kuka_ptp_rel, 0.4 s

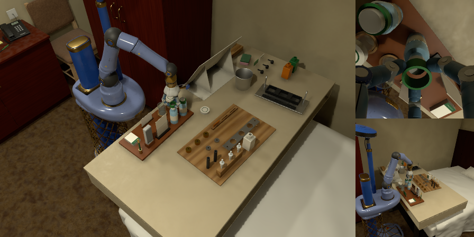R joints -3 16 21 113 -7 53 99, 430 151 1037, 0 1 -100, 33 -95 -1, 33, tips 0 -21 146, 22 13 146, -23 13 146. Torso joints 581. Base. Camera 1343 -759 2332, -47 48 -74, 75 66 -5

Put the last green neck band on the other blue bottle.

PTP_REL {A1 -0.67, A2 1.09, A3 -0.31, A4 -0.23, A5 -0.95, A6 -0.20, A7 0.94}
GRIP(17.8)
